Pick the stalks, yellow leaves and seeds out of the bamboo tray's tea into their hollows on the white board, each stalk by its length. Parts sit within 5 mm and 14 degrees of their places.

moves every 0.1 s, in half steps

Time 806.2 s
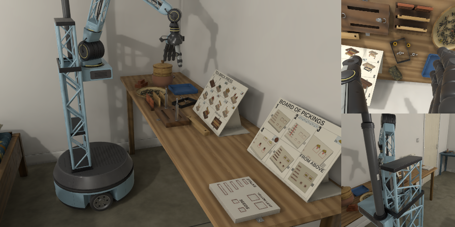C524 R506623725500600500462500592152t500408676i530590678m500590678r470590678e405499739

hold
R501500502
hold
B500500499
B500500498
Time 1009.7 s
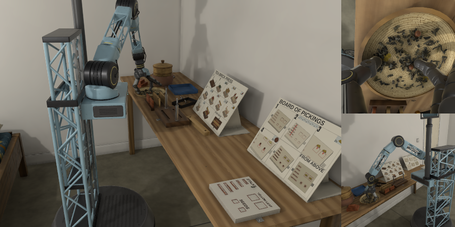C524 R452693791514599508584484552070t500452675i530622660m500546677r470624657e438543704

R507506502
R512504505
R515504508
R515504508t500501501
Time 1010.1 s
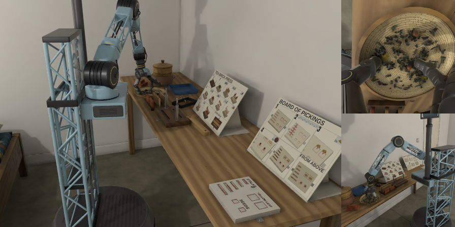C524 R454693792513599508584485552072t500451675i530622660m500546677r470624657e439544705

R517504508
R519504507
R519506507t500503500
R517506508
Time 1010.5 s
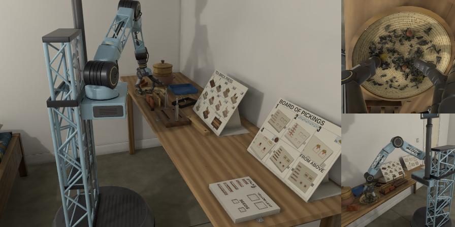C524 R457693794513599507584485553073t500449675i530622660m500546677r470624657e441546705

R517506508t500504500
R517506508
R517506508t500504500
R515504508
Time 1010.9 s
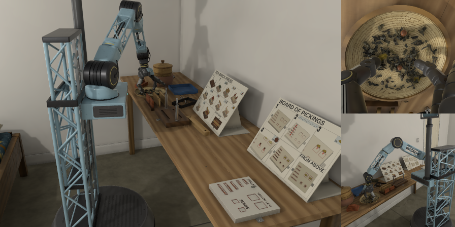C524 R459693796513599507584485553072t500450675i530622660m500546677r470624657e443547706

R510496506t500504500
R502486501t500504500
R497472497502502499500t500501500
R493464496501506502500t500499500
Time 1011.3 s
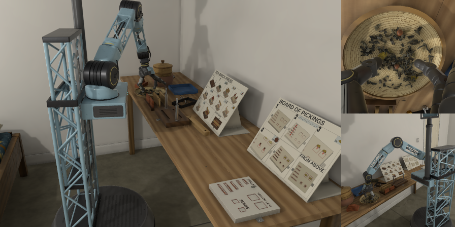C524 R460691796513599508584485552069t500454675i530622660m500546677r470624657e442546705

R483466490496518507500t500498500
R469474486493528512500
R464484483494528514500
R469492486495520512500
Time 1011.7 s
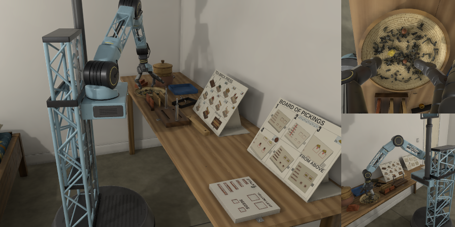C524 R455685794507600503592492538070t500452675i530622660m500546677r470624657e442543703

R483500490495512505500
R495500497499504502500
R499500498
hold
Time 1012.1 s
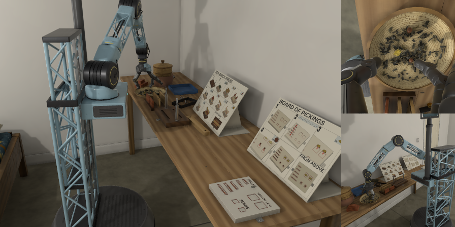C524 R453685792505600502594495534070t500452675i530622660m500546677r470624657e442542702

hold
hold
hold
hold
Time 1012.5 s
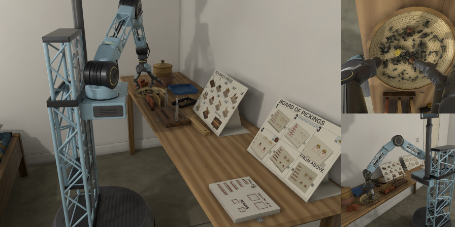C524 R453685792504600502594495534070t500452675i530622660m500546677r470624657e442542703

hold
hold
hold
hold
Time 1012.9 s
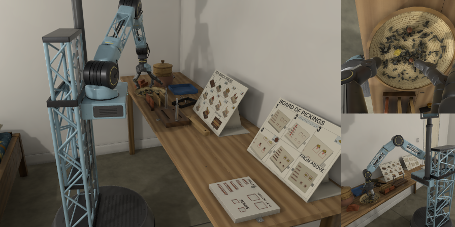C524 R453685792504600502594495534070t500452675i530622660m500546677r470624657e442542703

hold
hold
hold
hold
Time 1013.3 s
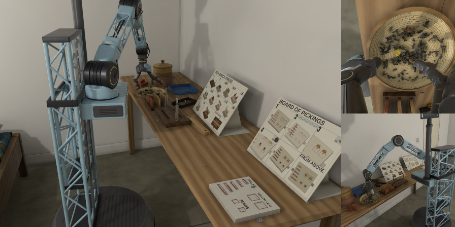C524 R453685792504600502594495534070t500452675i530622660m500546677r470624657e442542703

hold
hold
hold
hold
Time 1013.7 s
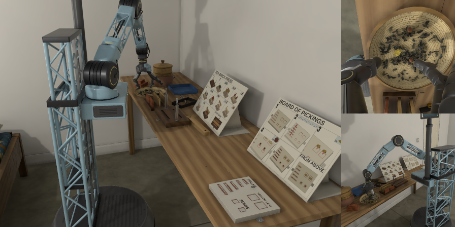C524 R453685792504600502594495534070t500452675i530622660m500546677r470624657e442542703

hold
hold
hold
R500506500499516498500t500501498i500503497m500499498
